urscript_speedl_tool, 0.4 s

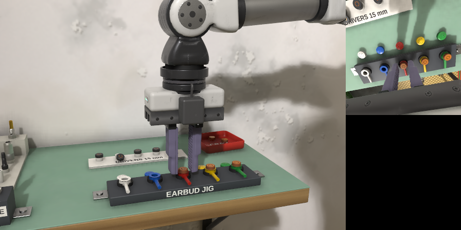R 16 204 474, 0 100 0, 96 0 27, 22. Camera 240, 0 25 97, 100 0 0

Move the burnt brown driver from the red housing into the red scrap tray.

speedl(in_tool([0.000, 0.000, 0.000, 0.00, 0.00, 0.00]), a=5)
rq_move(232)
